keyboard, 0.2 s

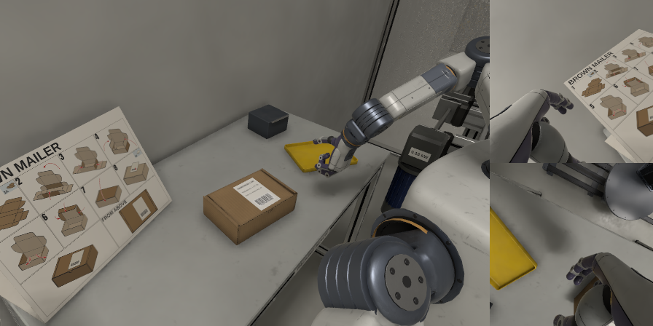R 249 526 815, -55 43 71, 26 90 -34, 55, tips 15 11 125, 24 82 125, 6 82 125, -10 40 66, -22 39 59. L -347 502 286, -44 71 55, 45 71 -55, 90, tips 15 6 124, 24 -99 125, 6 -100 125, -10 -40 66, -22 -39 60. Base. Camera 675, 4 57 82, 100 -7 0

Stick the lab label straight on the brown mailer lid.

esc
